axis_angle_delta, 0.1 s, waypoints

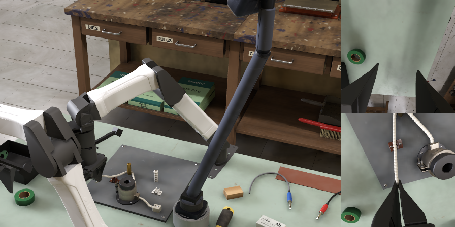R 287 28 864, -3 0 -100, -100 -3 3, 4. L 399 292 937, 5 0 -100, -1 100 -1, 75. Camera -495 1006 1822, 42 -75 -51, -87 -49 0

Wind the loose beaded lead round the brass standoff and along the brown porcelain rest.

right position: 0.1 0.3 -0.6; rotation: 0.38 -0.24 0.89 0.5; gripper: 0.0
left position: 0.0 0.0 0.0
